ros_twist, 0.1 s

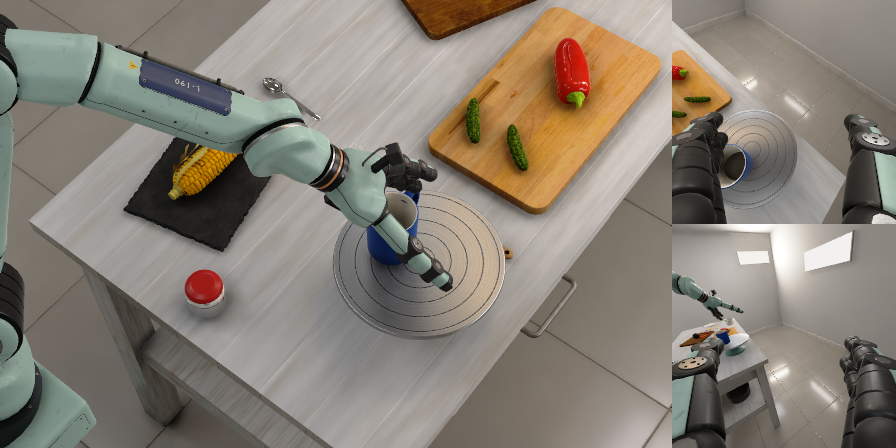R 467 -70 1231, 49 86 -12, 84 -51 -20, 152, tips 0 -92 177, 15 90 178, -15 90 178. L 466 691 1169, 56 42 -71, 70 -70 14, 152, tips 0 92 177, 15 -91 178, -15 -91 178. Camera 917 -7 2462, -36 41 -84, 78 62 -3

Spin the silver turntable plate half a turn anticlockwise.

right_twist: {linear: {x: 0.000, y: 0.000, z: 0.000}, angular: {x: 0.00, y: 0.00, z: 0.00}}
right_gripper: {position: 0.152}
right_thumb: {thumb_x: 0.000, thumb_y: 0.000, thumb_z: 0.000}
right_index: {index_x: 0.000, index_y: 0.000, index_z: 0.000}
right_middle: {middle_x: 0.000, middle_y: 0.000, middle_z: 0.000}
left_twist: {linear: {x: 0.053, y: 0.064, z: -0.019}, angular: {x: -0.04, y: 0.19, z: 0.22}}
left_gripper: {position: 0.152}
left_thumb: {thumb_x: 0.000, thumb_y: 0.000, thumb_z: 0.000}
left_index: {index_x: 0.000, index_y: 0.000, index_z: 0.000}
left_middle: {middle_x: 0.000, middle_y: 0.000, middle_z: 0.000}
